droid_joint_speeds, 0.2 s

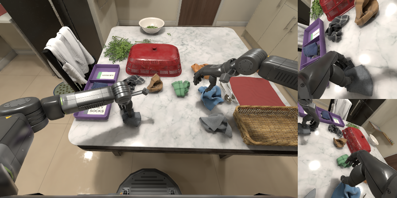R joints 89 62 -99 101 88 -42 -1, 501 -254 180, 0 1 -100, 77 64 1, 44, tips 15 18 124, 21 76 125, 4 77 125, -12 77 122, -27 79 109. L joints 62 31 -86 95 45 -78 82, 450 105 22, -31 -6 -95, -92 -22 32, 36, tips 15 -19 125, 21 -70 125, 4 -72 125, -12 -72 121, -27 -74 109. Torso joints 321. Base. Head 0 52. Camera 76 -1 644, 60 0 -80, 0 -100 0

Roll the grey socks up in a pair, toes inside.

[0.00, 0.00, 0.00, 0.00, 0.00, 0.00, 0.00, 0.55, 0.000, 0.000, 0.000, 0.000, 0.000, 0.000, 0.000, 0.000, 0.000, 0.000, 0.000, 0.000, 0.000, 0.000, 0.000, 0.01, -0.35, 0.07, -0.34, 0.00, -0.07, 0.10, 0.55, -0.003, -0.005, -0.005, 0.000, 0.000, 0.000, 0.000, -0.007, 0.002, 0.000, 0.000, 0.000, 0.000, 0.000, 0.000, 0.000, 0.000, 0.000, 0.00, 0.00, 0.00]
